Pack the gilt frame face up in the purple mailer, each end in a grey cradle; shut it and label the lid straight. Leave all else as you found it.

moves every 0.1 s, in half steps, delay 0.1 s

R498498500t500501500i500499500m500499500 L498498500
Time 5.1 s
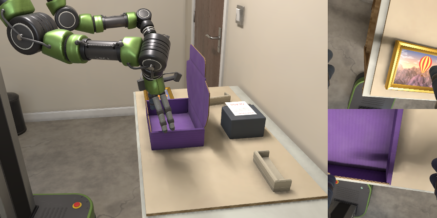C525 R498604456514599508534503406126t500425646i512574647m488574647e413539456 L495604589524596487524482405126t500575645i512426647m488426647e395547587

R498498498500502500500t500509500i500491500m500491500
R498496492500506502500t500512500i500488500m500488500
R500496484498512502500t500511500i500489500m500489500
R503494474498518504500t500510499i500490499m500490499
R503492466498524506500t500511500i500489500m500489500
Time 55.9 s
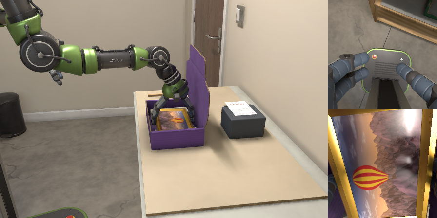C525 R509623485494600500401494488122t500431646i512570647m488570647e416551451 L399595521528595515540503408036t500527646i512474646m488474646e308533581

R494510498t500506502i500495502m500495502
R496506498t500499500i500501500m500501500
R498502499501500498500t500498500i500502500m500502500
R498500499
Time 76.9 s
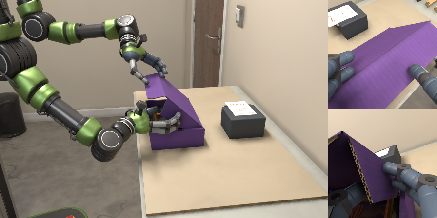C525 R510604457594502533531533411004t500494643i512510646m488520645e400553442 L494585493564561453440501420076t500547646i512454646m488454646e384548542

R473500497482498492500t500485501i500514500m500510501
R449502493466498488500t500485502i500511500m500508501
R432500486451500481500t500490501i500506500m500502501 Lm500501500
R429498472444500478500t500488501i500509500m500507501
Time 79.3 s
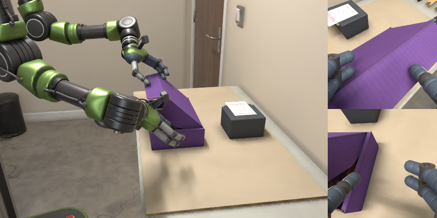C525 R512607437560571537538516409060t500461645i512538647m488538647e412551436 L495586493564561453440502420076t500547645i512454646m488454647e384548542

R616482554468508523500
R599488584472508519500
R583492605478508517500 Lm500501499
R559500621482508512500
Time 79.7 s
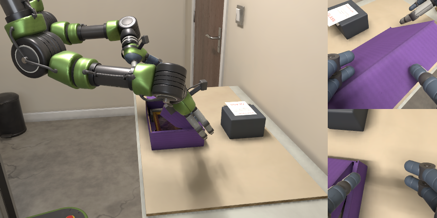C525 R532605446549584521533504406060t500461645i512538647m488538647e428547437 L495586493564561453440501420076t500547645i512454646m488454647e384548542

R543506629485508509500
R521514635488506508500
R505518635489506506500
R495520624491506505500
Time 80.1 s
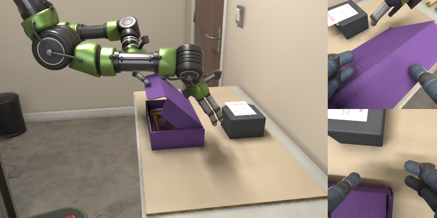C525 R539607468544589510528497404060t500461645i512538647m488538647e434545445 L495586493564561453440501420076t500547645i512454646m488454646e384548542

R489520606494504504500 Lm500501501
R490514574497502503500
R493506543
hold
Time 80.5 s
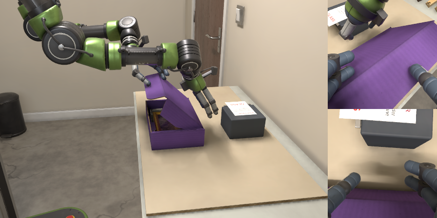C525 R538611485542591505526494404060t500461645i512538647m488538647e435544450 L495586493564561453440501420076t500547646i512454646m488454647e384548542

R498498506500500500500
hold
hold
hold
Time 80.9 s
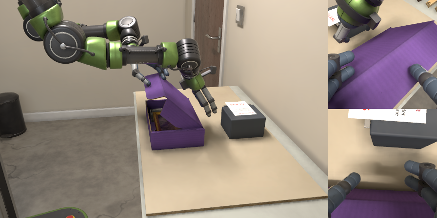C525 R538611486542591505526494404060t500461645i512538647m488538647e436544451 L495586493564561453440501420076t500547646i512454646m488454647e384548542

R494504499
R492512499
R487526499
R487534499 L496500498m500501499
R485532500 L494506498505500498500
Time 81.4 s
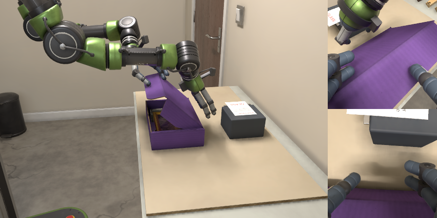C525 R537614486542591505526494404060t500461645i512538647m488538647e435544451 L495586493564561453440501420076t500547646i512454646m488454647e384548542

R483522499 L490514498509502493500
R486510498 L486522496516502487500
L484528496522502485500
R494500499 L486530496525502482500m500501501
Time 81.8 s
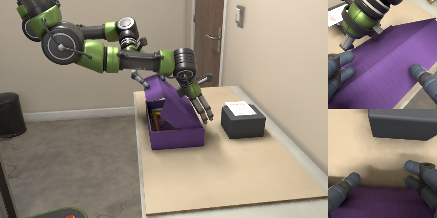C525 R535618486542591505526494404060t500461645i512538647m488538647e433545450 L493588492566561457439509421076t500547645i512454646m488454646e381549542

L489530495525500482500
L494530498525496482500
L496530498524490484500
L498532499523484486500
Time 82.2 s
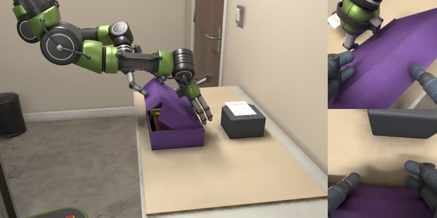C525 R535618486542591505526494404060t500461645i512538647m488538647e433545450 L492594492572560466442527423076t500547645i512454646m488455647e377550541

L498530499523480488500
L498530499519476491500m500499500
L497528501517474492500t500499500
L499526502514474493500
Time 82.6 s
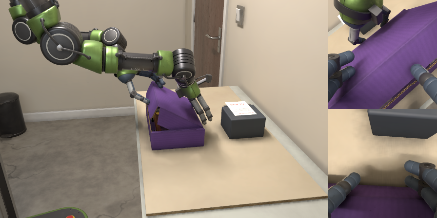C525 R535618486542591505526494404060t500461645i512538647m488538647e433545450 L492599492579558483453540421077t500548645i512454646m488455647e373551540

L499526502511474494500t500498500
L499528502509478495500
R497498501 L497526501506482496500
L496526500503488497500t500497501
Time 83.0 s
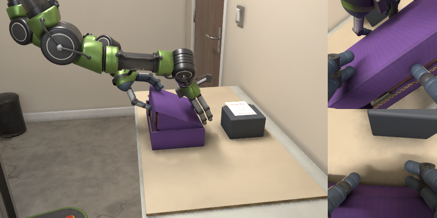C525 R535618486542591505526494404060t500461645i512538647m488538647e434545450 L492604492582557497465547419077t500549645i512454646m488454647e372551539

L494522499503494497500
Rt500500501 L489520500503506499500t500496501
L483516499501518498500
L479516498500526500500
